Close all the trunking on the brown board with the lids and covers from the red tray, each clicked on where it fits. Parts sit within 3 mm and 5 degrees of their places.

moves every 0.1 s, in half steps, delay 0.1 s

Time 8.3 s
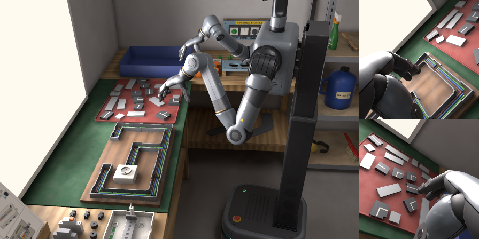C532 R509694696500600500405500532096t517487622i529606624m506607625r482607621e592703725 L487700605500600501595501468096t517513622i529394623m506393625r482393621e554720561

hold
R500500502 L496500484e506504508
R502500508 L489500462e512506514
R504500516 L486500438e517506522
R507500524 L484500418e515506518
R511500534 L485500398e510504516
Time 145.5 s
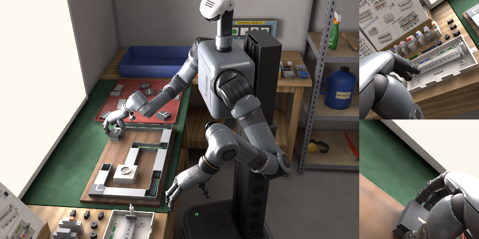C532 R412748607488599505401488510041t517518623i526575624m506575624r486543556e494715675 L498706454500600500599500517096t517513622i529394623m506393625r482393621e576713498

R496506503498500490500e489494499
R495508502498500486500
R497508501498500486500
R499506502498500490500
R500504500500500496500
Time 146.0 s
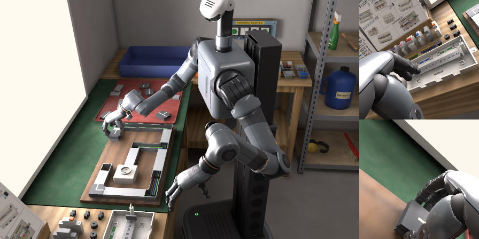C532 R412750607498600503401498510041t517518623i526575624m506575624r486543556e492715674 L498706454500600500599500517096t517513622i529394623m506393625r482393621e576713498

R500500500501500498500
hold
hold
R500518500
R500534500
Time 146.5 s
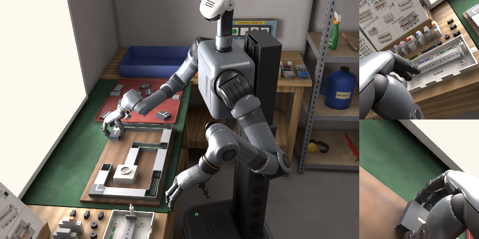C532 R412750607500600504400500510041t517518623i526575624m506575624r486543556e491715674 L498706454500600500599500517096t517513622i529394623m506393625r482393621e576713498

R502534501
R502538501t503534490
hold
hold
R502526501
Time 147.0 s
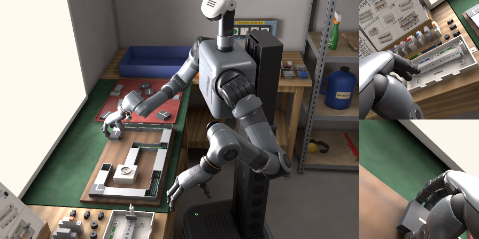C532 R412751607498600503401498510041t516517623i526574624m506574624r486543556e492715674 L498706454500600500599500517096t517513622i529394623m506393625r482393621e576713498

R502516501
R502504501
R502496501
R502494501
hold
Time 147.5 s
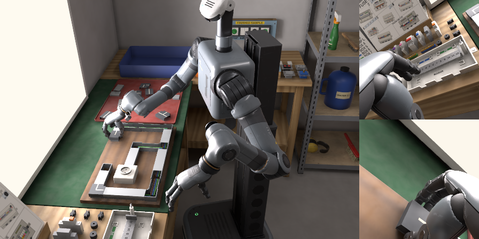C532 R412751607500600503401500510041t516517623i526575624m506574624r486543556e492715674 L497706454500600500599500517096t517513622i529394623m506393625r482393621e576713498

hold
R500498500t501518497i499491499m500492498
R500500500t500499500i500499500m500499500
Ri500501500m500501500
Rt500499500i500502500m500502500
R503498499t500499500i500502500m500502500
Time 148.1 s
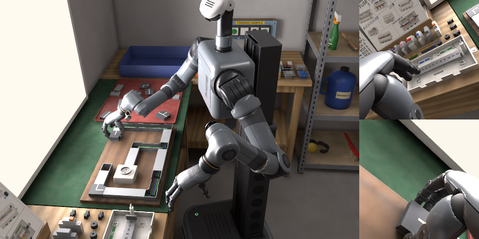C532 R412751607500600504400500510045t517515624i526576624m506576624r486543556e492715674 L498706454500600500599500517096t517513622i529394623m506393625r482393621e576713498

R502492501t500498500i500502500m500502500
R499472502t500496500i500504500m500504500r500498504
R499454511t500498500i500504500m500504500r500497506e488488510
R498456544499502497500i500502500m500502500r500498507e502482532
R495468585t500501500i500499500r500499506e522478554
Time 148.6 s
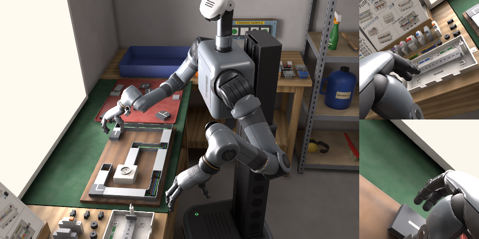C532 R412744609500600503400500510053t516512624i527581625m506581624r487541561e491714675 L498706454500600501599500517096t517513622i529394623m506393625r482393621e576713498

R492482613499502497500i500499500m500499500r500500504e540472567
R490492625499504497500r500500503e548468569
R490498630499504497500t500501500e551464564
R490500630500504496500
R491500628500504496500
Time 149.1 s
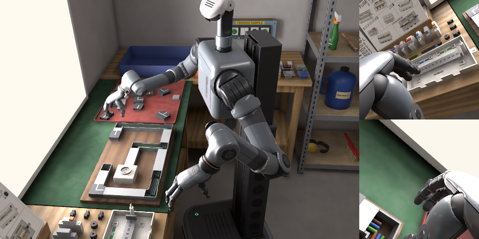C532 R410741641503600502401503513051t517513624i527580625m506580624r487540566e501706691 L498706454500600501599500517096t517513622i529394623m506393625r482393621e576713498

R490500630497504496500
R490500630497506496500
R492500631500506496500
R491500628500504496500e524462528
R491500628499504497500
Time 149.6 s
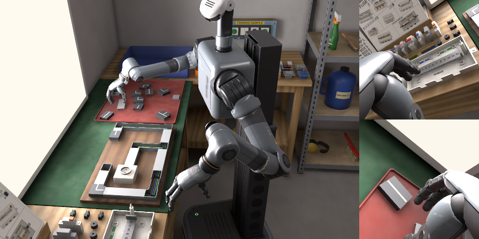C532 R408741676508600500402508517051t517513624i527580625m506580624r487540566e512697702 L498706454500600501599500517096t517513622i529394623m506393625r482393621e576713498

R491500628499506497500
R492500631500504496500
R490500630500504496500
R491502628499504497500
R491502628499504497500
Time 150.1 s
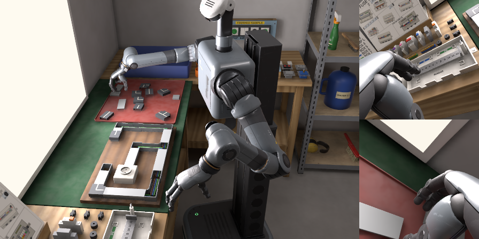C532 R405741711511599498403511521051t517513624i527580625m506580624r487540566e514689707 L498706454500600501599500517096t517513622i529394623m506393625r482393621e576713498

R491504623499504497500
R490510607499504497500
R494520587
R496530561
R499534538
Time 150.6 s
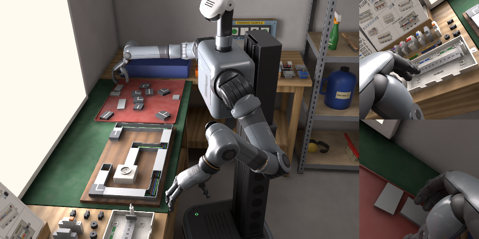C532 R404744740513599496404514523051t517513624i527580625m506580624r487540566e505685706 L498706454500600500599500517096t517513622i529394623m506393625r482393621e576713498

R498520517
R500506504
hold
R500500500500502500500
R500500500
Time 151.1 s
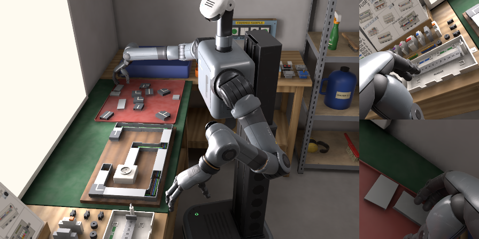C532 R403748743513599497404514523051t517513624i527580625m506580624r487540566e502687705 L498706454500600500599500517096t517513622i529394623m506393625r482393621e576713498

hold
R500502500
R500514500501498498500
R502528501
R501530503
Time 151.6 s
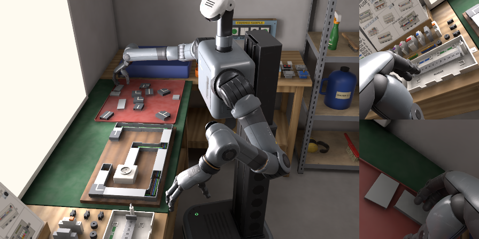C532 R403750743514599497404514523051t517513624i527580625m506580624r487540566e501687704 L498706454500600500599500517096t517513622i529394623m506393625r482393621e576713498

R502520501
R507508499
R517502497
R521502499
R518502500
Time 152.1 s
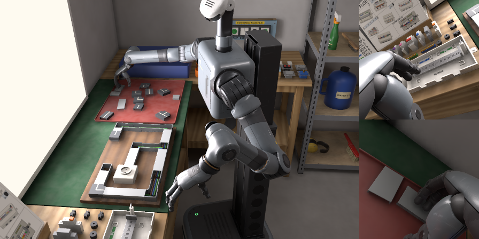C532 R406753743514599497404514523051t517513624i527581625m506580624r487540566e502689704 L498706454500600501599500517096t517513622i529394623m506393625r482393621e576713498

R511502501
R504500500i500499500
R500486500
R497472501500500500500
R483476503503500508500
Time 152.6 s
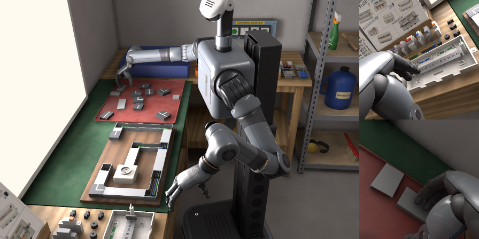C532 R407751744514599497404514523050t517513624i527580625m506580624r487540566e505688705 L498706454500600500599500517096t517513622i529394623m506393625r482393621e576713498

R470492505503500515500
R463502506503500520500
R465504507503500520500
R478502507
R492500503
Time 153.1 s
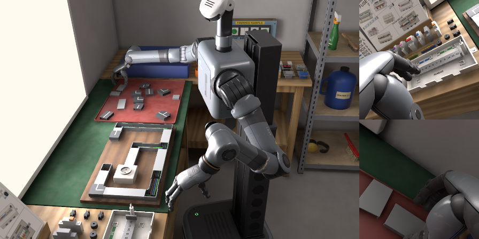C532 R399750745500600500403500523050t517513624i527580625m506580624r487540566e504690704 L497706454500600500599500517096t517513622i529394623m506393625r482393621e576713498

hold
hold
R504510500500498500500
R507520499500496500500
R504526500
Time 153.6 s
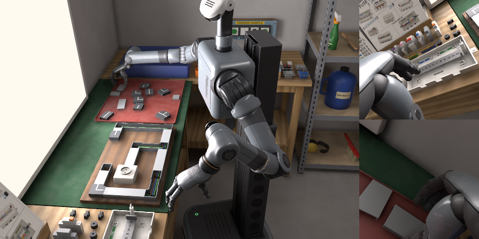C532 R399751745500600500403500522050t517513624i527580625m506580624r487540566e503690703 L498706454500600500599500517096t517513622i529394623m506393625r482393621e576713498

R500528500
R498528499
R501526498
R500514500
hold
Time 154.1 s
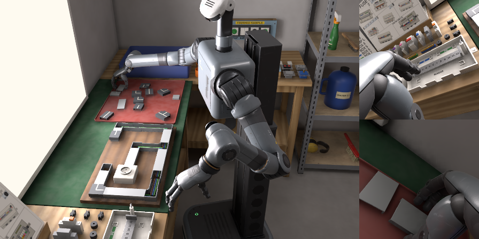C532 R399757745499600500402499522051t516513624i527580625m506580624r487540566e501692702 L498706454500600501599500517096t517513622i529394623m506393625r482393621e576713498

R502512501
Rt501501500
Rt501503500i500497500m500497500
Rt501505500i500495500m500495500
hold
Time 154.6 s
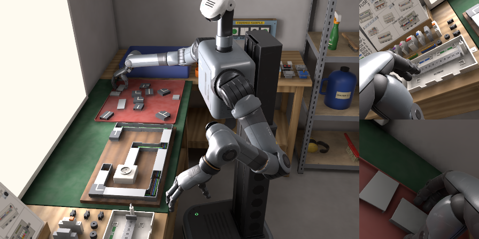C532 R399757745500600500402500522049t516513623i526578625m506579624r487540566e501692702 L498706454500600501599500517096t517513622i529394623m506393625r482393621e576713498

Ri500495500m500495500
Rt500505500i500495500m500495500
Rm500495500
Rt501500500i500495500m500495500
Ri500495500m500495500
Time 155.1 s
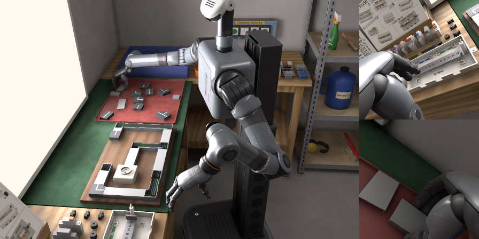C532 R400757745500600500402500522041t516514624i526572625m506571624r487540566e501692702 L498706453500600501599500517096t517513622i529394623m506393625r482393621e576713498

Rm500495500
Ri500495500m500499500
Ri500495500m500501500
Ri500497500
Rt501515499i500494498m500493498r500500499
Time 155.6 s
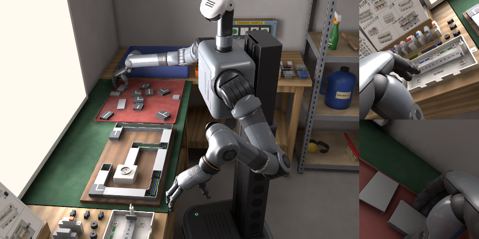C532 R399757745499600500402499522040t516512623i525568625m506569625r487540566e501692701 L498706454500600501599500517096t517513622i529394623m506393625r482393621e576713498

Rt502528495i499488496m500487495r500500497
R503508499t503538490i499484494m500483493
R500488500500498500500i499485495m500485494r500500497
R500460500500496500500t504537490i499484495m500484494r500500497
R506432483500490500500e531468527
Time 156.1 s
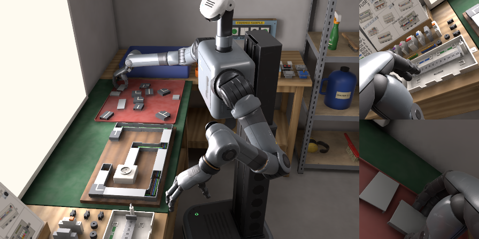C532 R399755745500600500402500521035t515515623i525567624m506567624r487540563e502692702 L498706454500600500599500517096t517513622i529394623m506393625r482393621e576713498

R516420459499480502500t505536490i499483495r500500497
R528430427501472503500
R535450401500466500500m500483493r500500497
R537474387500464500500
R538492385500464500500
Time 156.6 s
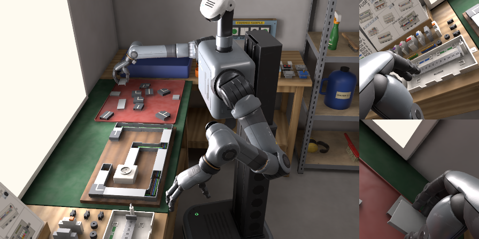C532 R405739731499600501400499501035t516516623i525567625m506567625r487540559e515685709 L498706454500600500599500517096t517513622i529394623m506393625r482393621e576713498

R536500397498470499500r500501499
R529500412498476499500
R525500429498486499500
R518502446498494499500r500501499
R510500471
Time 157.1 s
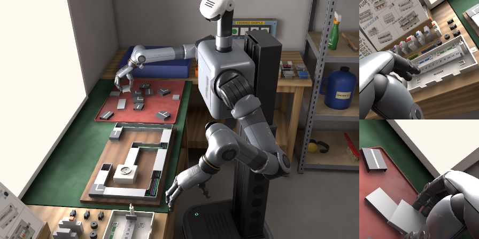C532 R414738703499600500403499477035t516516623i525567625m506567625r487541557e526685709 L498706454500600500599500517096t517513622i529394623m506393625r482393621e576713498

hold
R500500500
hold
B500500499
B500500489
B500500471
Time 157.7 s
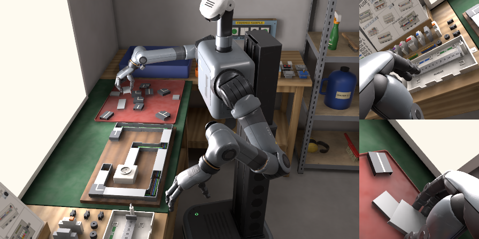C532 R414738701499600500403499477035t516516623i525567625m506567625r487542557e527686709 L498706454500600500599500517096t517513622i529394623m506393625r482393621e576713498

R501500503 L499500502 B500500453
B500500447
L498498504 B500500454
B500500471
L501500496
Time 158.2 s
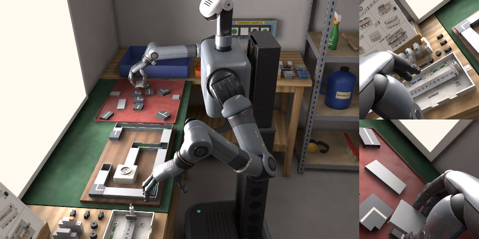C532 R433738721499600500400499491035t516516623i525567625m506567625r487542557e545686711 L478706464500600500600500502096t517513622i529394623m506393625r482393621e562713495

R497498495 L502502494
hold
hold
Rt506535490r500501500
hold
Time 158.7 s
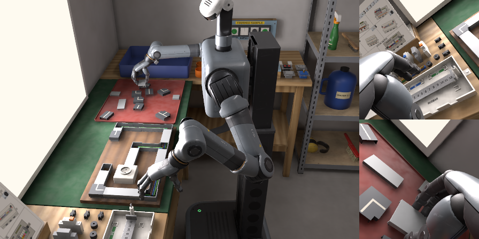C532 R434738722499600500400499493035t516516623i525567625m506567625r487542557e547686711 L476706464500600500600500500096t517513622i529394623m506393625r482393621e560713495

hold
R504500474500490500500
R508500448500480500500
R513502424500468500500
R516502409500458500500
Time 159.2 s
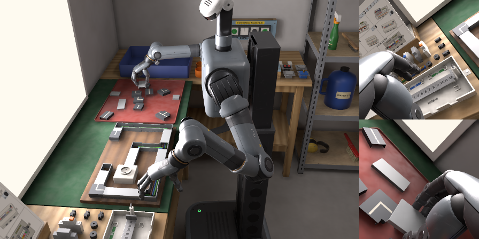C532 R435738716499600500401499486035t518516623i525567625m506567624r486543557e548686711 L476706464500600500600500500096t517513622i529394623m506393625r482393621e561713495

R517502392501448498500
R518502382501440498500t502535490
R517502378500434500500
R520504376500432500500
R520504374500432500500
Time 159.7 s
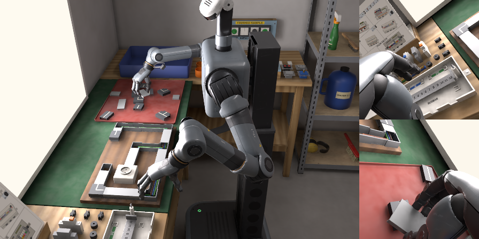C532 R440739687499600500420500440035t517516623i525567625m506567625r486543557e546684712 L476706464500600500600500500096t517513622i529394623m506393625r482393621e560713495

R519502374500434500500
R519502374500436500500
R519502374501440498500 L501500498
R518502376500450500500
R520502376500460500500
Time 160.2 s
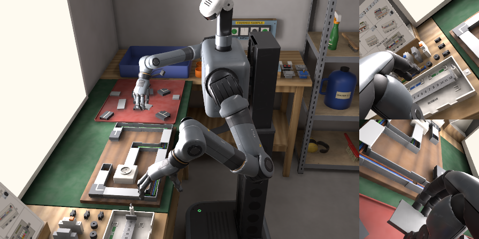C532 R445740653499600501469501405035t517516623i525567625m506567625r486543557e531686712 L476706464500600500600500500096t517513622i529394623m506393625r482393621e560713495

R522502377498478499500 L499500502
R520502376
R520502376
R520502376
R519502378e452556439
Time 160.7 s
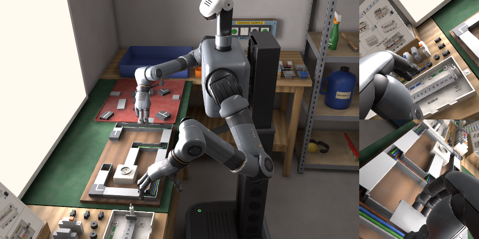C532 R450741620500600501487501401035t517516623i525567625m506567625r486543557e515697704 L476706464500600500600500500096t517513622i529394623m506393625r482393621e560713495

R520502383e454554431
R518504397
R514510416
R512516437
R507520456
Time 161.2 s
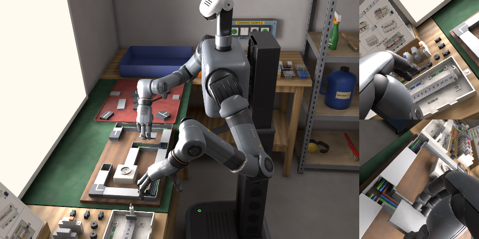C532 R455742590500600501487501401035t517516623i525567625m506567625r486543557e503710688 L476706464500600500600500500096t517513622i529394623m506393625r482393621e560713495

R505512478
R502504494
hold
hold
R502504501495496496500
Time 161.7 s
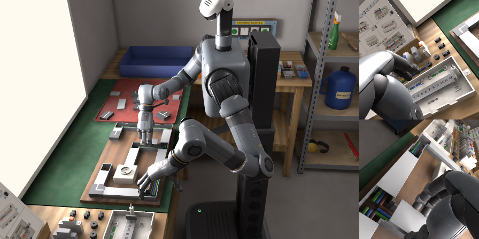C532 R456745584499600500487500401035t517516623i525567625m506567625r486543557e502712683 L476706464500600500600500500096t517513622i529394623m506393625r482393621e560713495

R503508499488492490500
R502506501487494488500
R499502504488498490500
R499504502
R499510502
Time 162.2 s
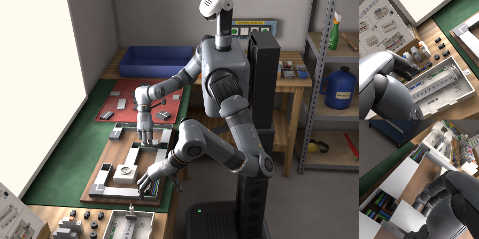C532 R457746584507599492491493401035t517516623i525567625m506567625r486543557e503712685 L476706464500600500600500500096t517513622i529394623m506393625r482393621e560713495

R499508497
R495504496
R495504494503500505500 L501500498
R501508496506500508500
R503508499512500510500 L500500500
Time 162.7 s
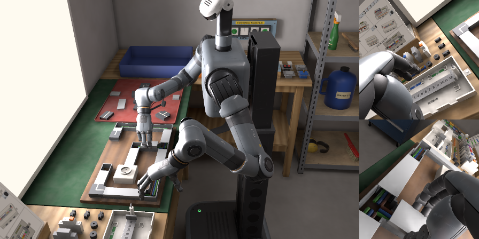C532 R456748583505600493491493401035t517516623i525567625m506567625r486543557e503712684 L476706464500600500600500500096t517513622i529394623m506393625r482393621e560713495

R503506499514500509500
R503504499510500503500
hold
hold
hold
Rt501518497i499491498m500491497
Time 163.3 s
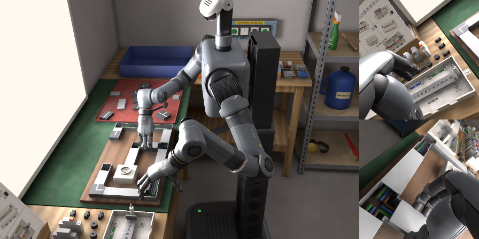C532 R456749583501600500491500400035t516516623i525567625m506567625r486543557e501712683 L476706464500600500600500500096t517513622i529394623m506393625r482393621e560713495

Rt501500500i500499500m500499500
Rt500499500i500501500m500501500
Rt500499500i500501500m500501500
Rt500499500i500502500m500502500
Rt500498500i500502500m500502500
Rt500494499i501511499m500511499r500499504
Rt500495500i501511499m500512499r500499505
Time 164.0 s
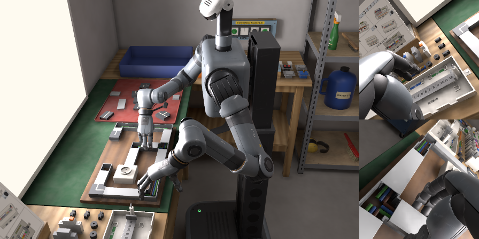C532 R456749583501600500491500400041t517513623i526570625m506570625r486543557e501712683 L476706464500600500600500500096t517513622i529394623m506393625r482393621e560713495

Rt500499500i501509500m500509500r500499505
Rt500503500i500503500r500499505
R500496500t500504500r500499504
R501488498r500499504 L502500501
R500478500
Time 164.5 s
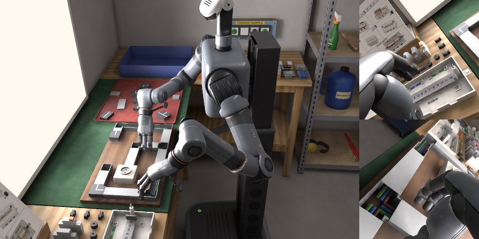C532 R456749583501600500491500400054t517510623i527581625m506581625r487541563e501712683 L476706464500600500600500500096t517513622i529394623m506393625r482393621e560713495

R500468500
R500470508504500501500
R503484524513500500500
R503498537517500499500
R504502541517500499500
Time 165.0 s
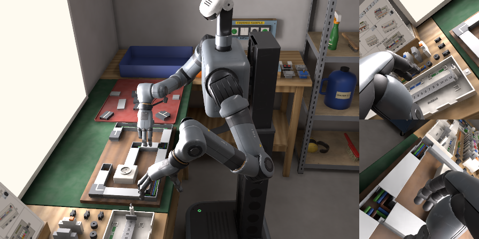C532 R456743586501600504491504401052t517512623i527581625m506581625r487541566e499710684 L476706464500600500600500500096t517513622i529394623m506393625r482393621e561713495

R502508532515500500500
R502518515
R501526504
R500532500 L498500499
R499532502
